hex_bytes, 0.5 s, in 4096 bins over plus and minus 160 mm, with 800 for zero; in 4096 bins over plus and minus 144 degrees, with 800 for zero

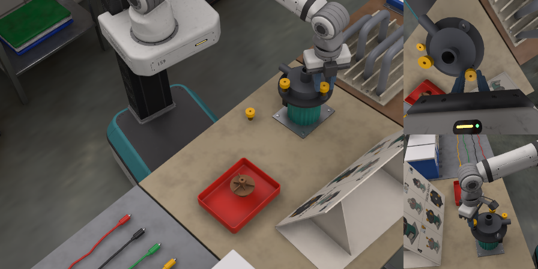R 216 1197 1089, 0 100 0, 99 0 13, 26. Camera 1368, -7 78 62, 100 9 0

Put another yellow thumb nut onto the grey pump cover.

8047FE7FE8007FFB86DB9
